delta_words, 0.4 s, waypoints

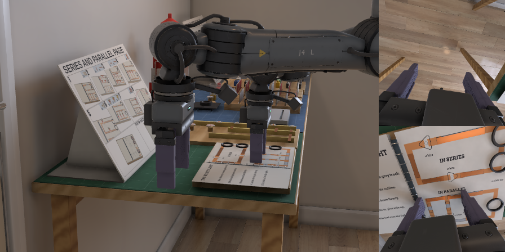R 170 429 1388, -1 100 -3, 22 3 98, 76. L -25 319 936, 0 100 0, 20 0 98, 94. Base. Camera 466, 0 25 97, 100 0 0

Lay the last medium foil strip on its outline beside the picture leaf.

R right 43 up 21 away 135 tipaway 1 close 26 L right 0 B500500500
